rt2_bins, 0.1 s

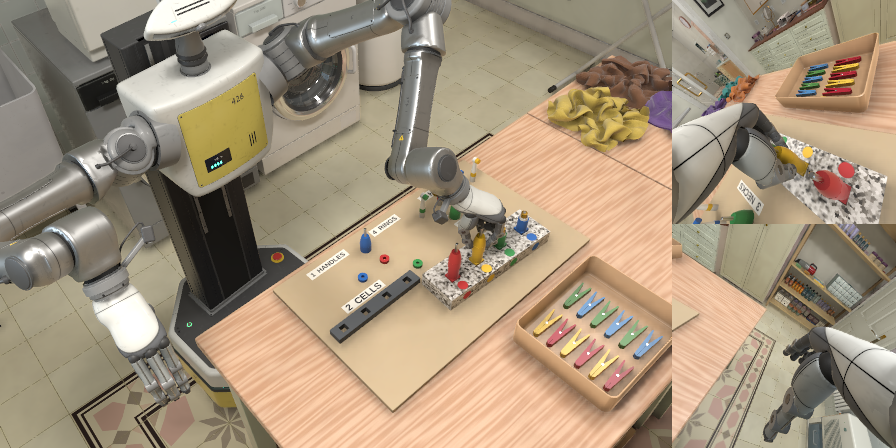R 553 -454 249, 0 0 -100, 98 -17 0, 104, tips 9 -10 133, 25 112 135, 7 113 135, -11 113 131. L 711 185 107, -1 1 -100, -69 -72 0, 10, tips 15 -32 134, 16 -68 135, 7 -48 72, -11 -44 63. Base. Camera 1128 -572 1076, -51 45 -73, 70 71 -6

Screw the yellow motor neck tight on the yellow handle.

0 128 128 128 128 128 128 0 128 128 128 128 128 128 128 128 128 128 128 128 128 128 128 128 128 87 255 128 128 128 128 128 128 128 128 127 128 128 127 128 128 128
